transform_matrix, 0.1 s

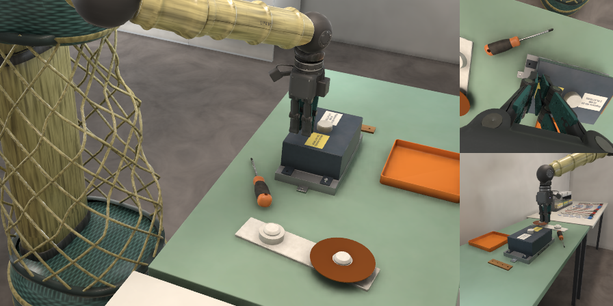R 755 -128 964, 0 1 -100, 5 100 1, 8. Camera 1088 -1362 1701, -32 78 -54, 92 40 3
matrix: -0.999 0.053 -0.002 0.755 0.053 0.999 0.010 -0.128 0.002 0.010 -1.000 0.964; gripper: 0.008

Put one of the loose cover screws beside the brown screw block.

matrix: -0.917 -0.398 -0.006 0.759 -0.398 0.917 0.009 -0.095 0.002 0.010 -1.000 0.974; gripper: 0.000
